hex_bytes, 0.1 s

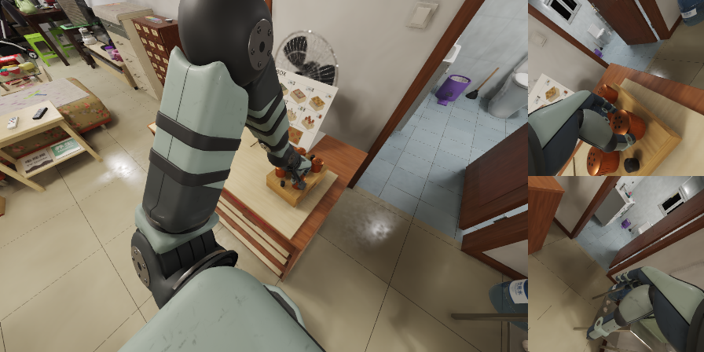R 535 330 -173, 1 100 0, 71 -1 70, 81, tips 13 -10 103, 18 89 104, 3 90 105, -11 90 102. L 124 494 376, 0 100 1, -76 1 -65, 25, tips 13 -12 104, 12 -64 105, 5 -37 56, -8 -35 50. Base. Head 43 52. Camera 617, 0 79 62, 100 0 0

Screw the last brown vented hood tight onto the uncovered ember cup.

8068007FD8008008000008008008008008008008008008008008008007F97FB80380480DA5ADDC800800800800800800800800800800800800800800800800800
